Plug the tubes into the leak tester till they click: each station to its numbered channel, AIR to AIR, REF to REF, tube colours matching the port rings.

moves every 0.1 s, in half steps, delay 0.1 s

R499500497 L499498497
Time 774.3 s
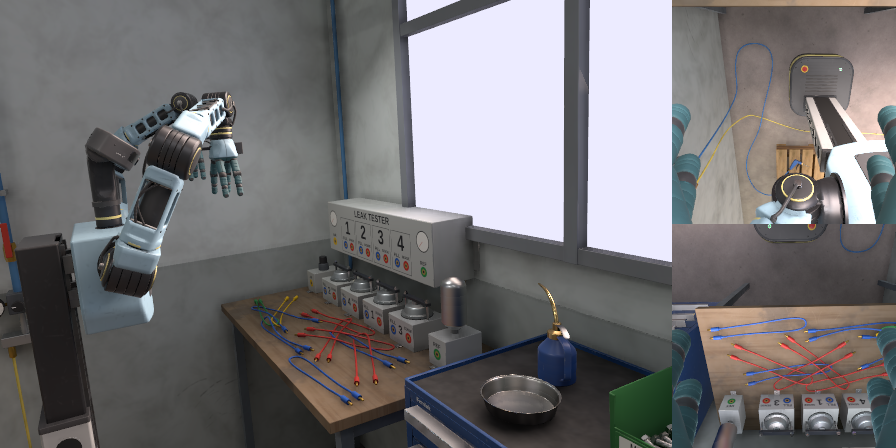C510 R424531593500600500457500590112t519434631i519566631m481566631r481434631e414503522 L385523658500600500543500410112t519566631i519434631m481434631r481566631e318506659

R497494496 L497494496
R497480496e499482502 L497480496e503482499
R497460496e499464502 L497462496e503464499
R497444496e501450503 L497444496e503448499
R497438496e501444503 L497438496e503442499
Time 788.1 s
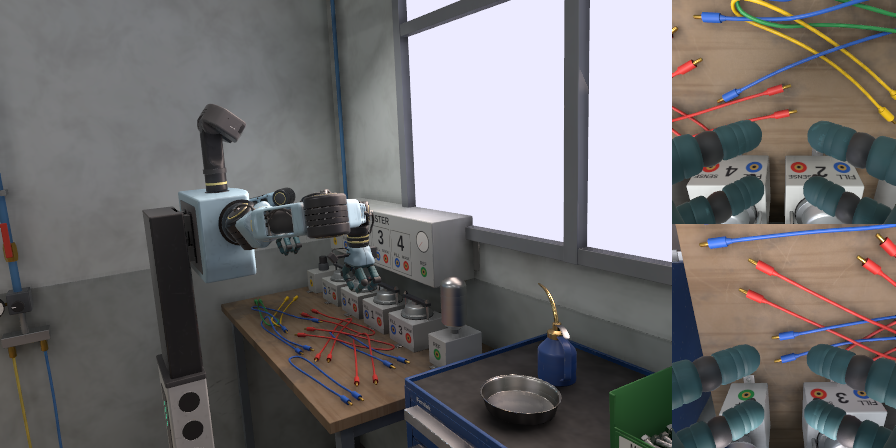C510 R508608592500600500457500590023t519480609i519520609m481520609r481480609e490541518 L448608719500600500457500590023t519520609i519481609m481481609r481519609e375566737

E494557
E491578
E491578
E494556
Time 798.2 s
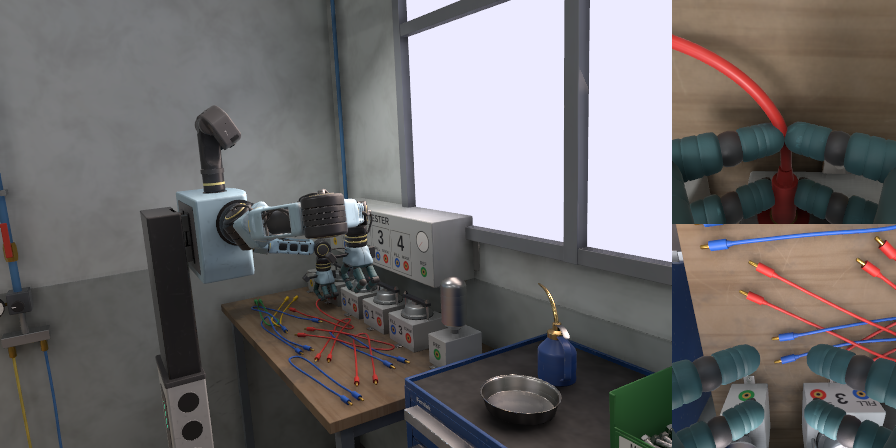C510 R507607591500600500457500590023t519480609i519520609m481520609r481480609e490541518 L478662741500600501455500589000t519508608i519492606m481489606r481512607e406591726

hold
L505500503t500484484i500522477m500521478
L496500498t500489489i500517485m500517485r500482484
L495500497t500501497i500502497m500504496r500495496
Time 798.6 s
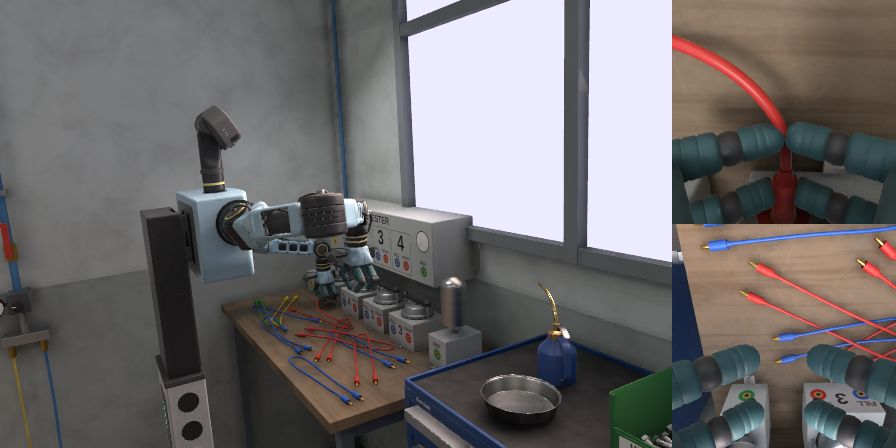C510 R507607591500600500457500590023t519480609i519520609m481520609r481480609e490541518 L478662741501600500455500589000t519508608i519492606m481489606r481512607e405591726

L495500496t500511501i500490502m500493502r500506502
L495500496t500512502i500487504m500491503r500508503
L494498495t500511503i500486504m500491503r500508503
L487490494t500504501i500492502m500495502
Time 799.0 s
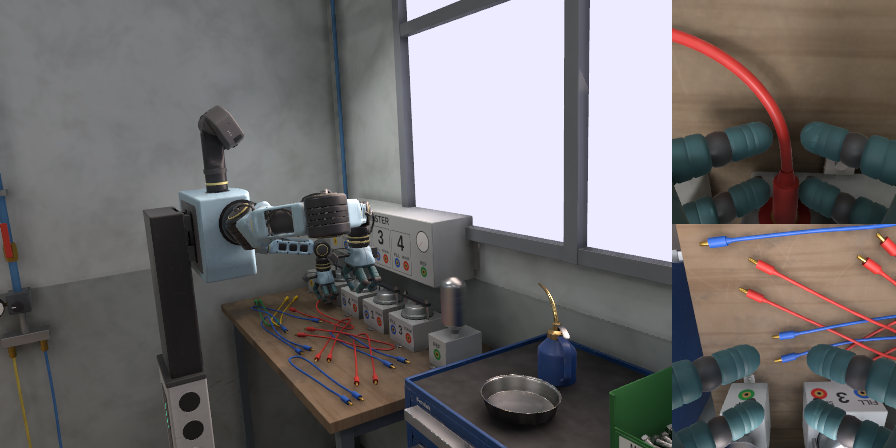C510 R509608592500600500457500590023t519480609i519520609m481520609r481480609e490541518 L478662741501600500455500589018t519518609i519484608m481483608r481518608e404591727

L482476491i500498500r500501500
L467448486m500501500
L454426476500494500500m500501500
L433430459500468500500i500501500
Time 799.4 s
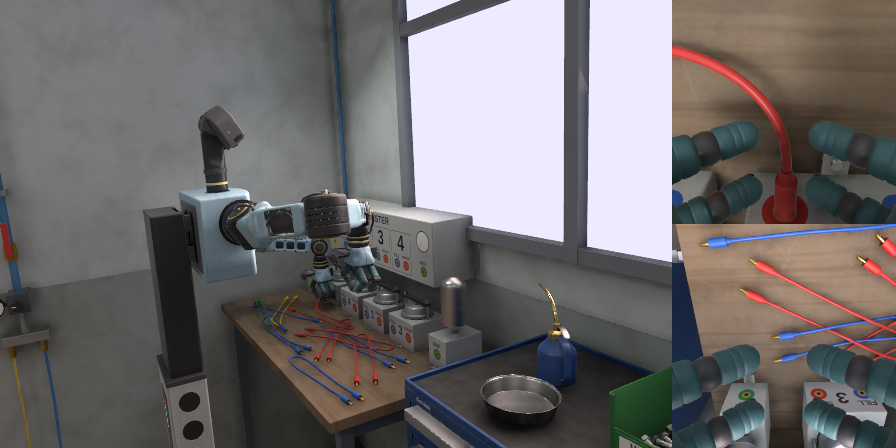C510 R508607592500600500457500590023t519480609i519520609m481520609r481480609e490541518 L475658739501600500455500589024t519520609i519479609m481480609r481520609e401590728

L421450438499438502500
L431474421499414502500
L454490410499402502500
L478500407499396502500
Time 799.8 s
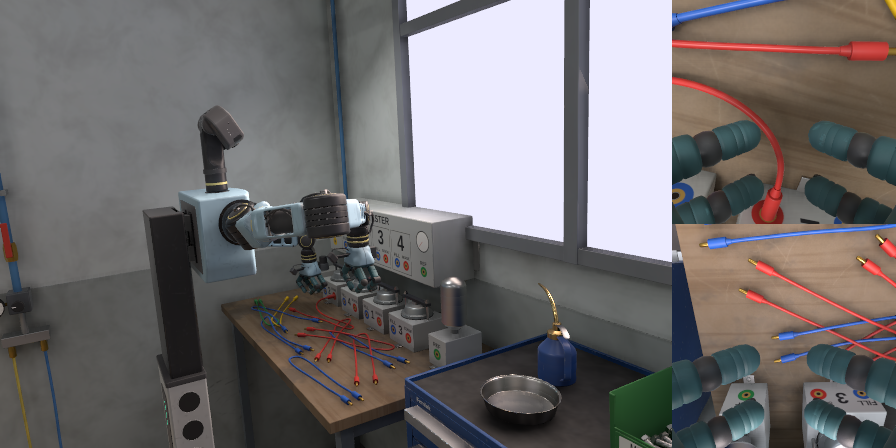C510 R508607592500600500457500590023t519480609i519520609m481520609r481480609e490541518 L464650730501600501430500571024t519520609i519480609m481481609r481520609e389586731

L493504408497396501500
L501506410497396501500
L504506413499396502500e516540472
L505506414499394502500
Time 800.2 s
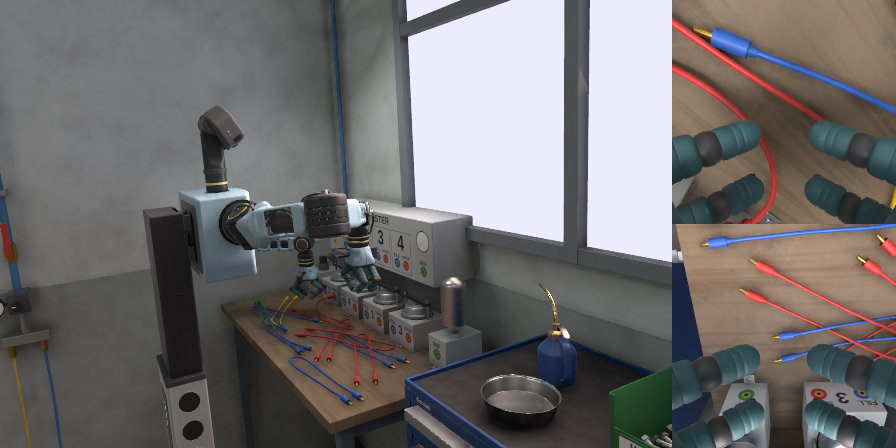C510 R508607592500600500457500590023t519480609i519520609m481520609r481480609e490541518 L463651716500600500403500523024t519520609i519480609m481481609r481520609e387591728

L505506414500394500500
L507506410500394500500
L509506407500394500500
L509506398500396500500
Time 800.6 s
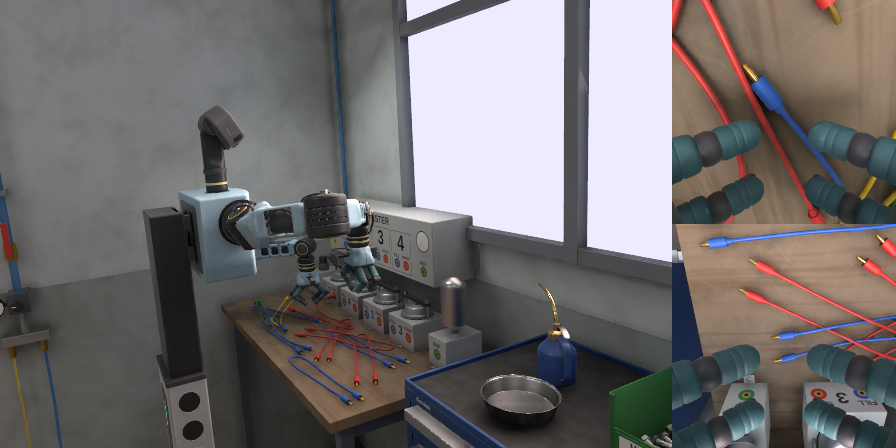C510 R508607592500600500457500590023t519480609i519520609m481520609r481480609e490541518 L464652703499600500406499467024t519520609i519480609m481481609r481520609e390598723

L510508390500400500500
L509508387500420500500
L509506392500442500500
L506504423
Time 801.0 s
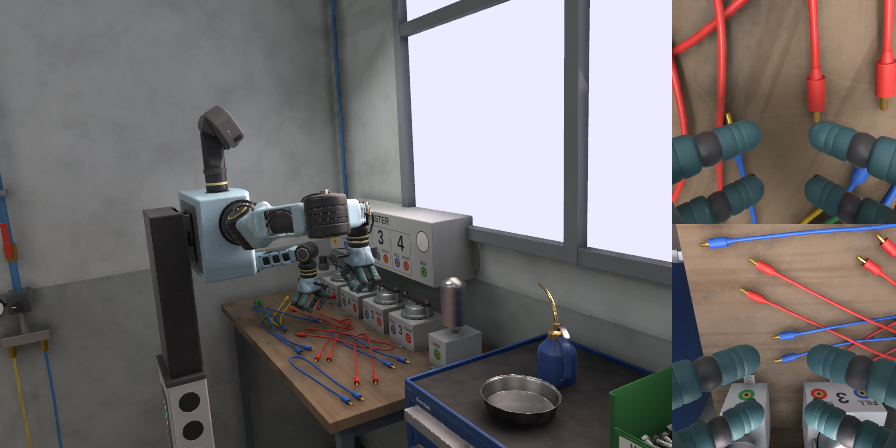C510 R508607592500600500457500590023t519480609i519520609m481520609r481480609e490541518 L466654686499600500433499426024t519520609i519480609m481481609r481520609e394607712

L502502454499484497500
hold
hold
L497500501500500500500
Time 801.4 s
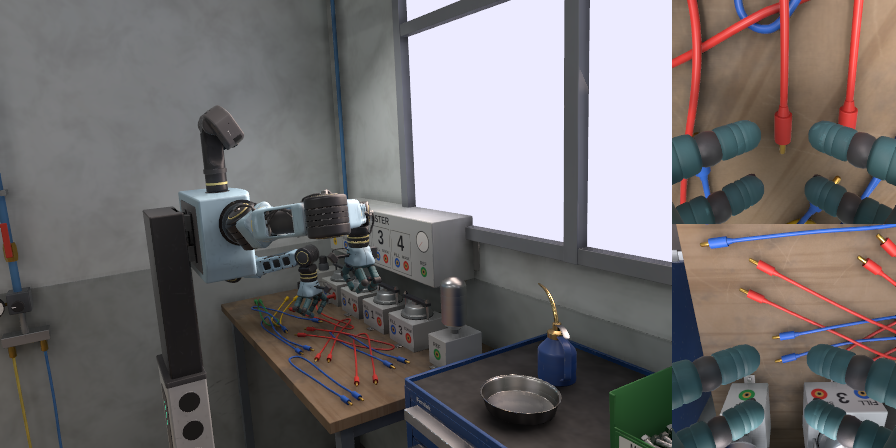C510 R508608592500600500457500590023t519480609i519520609m481520609r481480609e490541518 L467654678500600499441499419024t519520609i519480609m481481609r481520609e397611706

hold
hold
L502520496497502496500
L505542494495502491500
